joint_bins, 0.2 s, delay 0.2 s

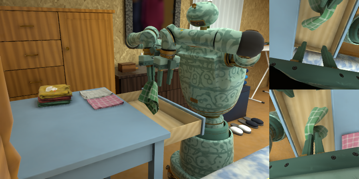R joints 115 14 -84 96 138 -113 30, 485 5 957, -1 9 -100, 100 0 -1, 6. L joints 123 37 -92 108 141 -104 14, 489 113 965, 0 -13 -99, -100 0 0, 42. Torso joints 192. Base. Camera 1046 801 1204, -48 -82 -30, -86 51 -1

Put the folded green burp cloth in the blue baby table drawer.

128 128 128 128 128 128 128 17 122 142 136 132 128 134 117 106 128 128 128 128
